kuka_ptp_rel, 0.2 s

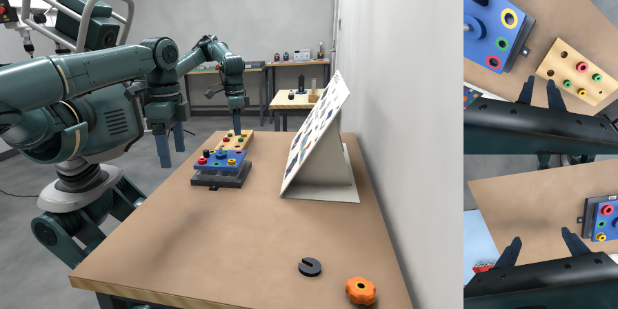R joints 122 52 -99 119 -65 95 -119, 359 -193 164, -1 0 -100, -10 99 0, 81. L joints 125 45 -117 114 -69 80 -99, 404 185 100, 0 0 -100, -34 94 0, 26. Torso joints 277. Base. Camera 658 -741 395, -27 89 -37, 96 26 -7

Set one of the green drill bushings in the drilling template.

R: PTP_REL {A1 0.04, A2 0.05, A3 0.03, A4 -0.08, A5 0.06, A6 0.07, A7 -0.10}
L: PTP_REL {A1 1.16, A2 8.07, A3 -2.04, A4 2.25, A5 -2.78, A6 1.94, A7 -7.58}
L: GRIP(31.4)
